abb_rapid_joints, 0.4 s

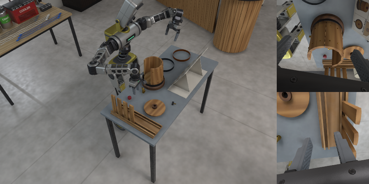R joints 112 64 -106 100 -83 93 24, 439 -343 283, 0 -5 -100, 18 -98 5, 41. L joints 93 71 -64 112 -58 106 124, 336 263 382, -11 -33 -94, 95 -31 0, 110. Torso joints 476. Base. Camera 1235 -1187 1499, -46 51 -73, 78 63 -6
T_ROB_R: MoveAbsJ [111.7,63.6,-106.3,99.7,-82.6,93.2,24.4], vmax, fine, tool0;
T_ROB_R: g_MoveTo 40.9;
T_ROB_L: MoveAbsJ [93.4,70.8,-63.7,112.5,-58.1,106.3,123.9], vmax, fine, tool0;
T_ROB_L: g_MoveTo 110.0;
Set_torso [475.8];
Set_base [0.0,0.0,0.0];

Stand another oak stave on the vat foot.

T_ROB_R: MoveAbsJ [107.2,66.7,-107.3,87.4,-86.9,90.1,16.4], vmax, fine, tool0;
T_ROB_L: MoveAbsJ [93.4,70.9,-63.7,112.5,-58.2,106.3,123.9], vmax, fine, tool0;
Set_base [-0.2,0.0,0.0];
